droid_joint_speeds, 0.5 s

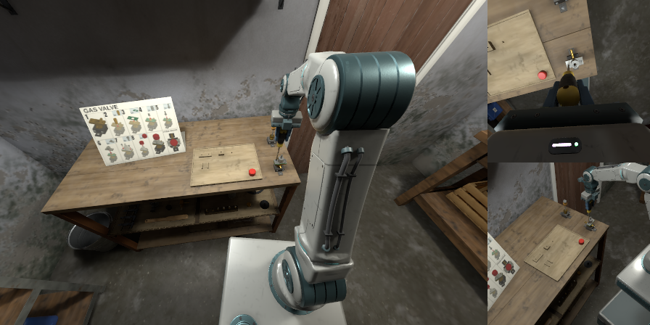R joints -11 19 -9 100 3 62 0, 543 29 222, -1 -1 -100, 1 -100 1, 33. Torso joints 524. Camera 0 156 691, 64 4 -77, 7 -100 0

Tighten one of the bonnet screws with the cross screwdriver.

[-0.31, 0.04, -0.38, -0.02, 0.15, 0.02, 2.13, 0.79, 0.000]
